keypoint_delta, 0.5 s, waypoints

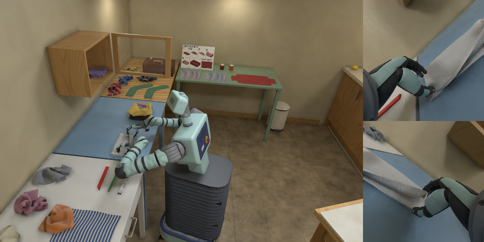R -340 1199 1658, -39 91 -15, -92 -37 14, 43, tips 13 14 104, 18 70 104, 3 70 104. L -368 1200 1442, -36 92 14, 92 38 -9, 37, tips 13 -14 104, 17 -64 105, 3 -64 105. Base. Camera 1227, 3 54 84, 100 -5 0

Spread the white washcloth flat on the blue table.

R500500500494498501506503499t500500500i499493502m501494502 L500500500504502499496499500t499501500i500500500m499500500 B500500500
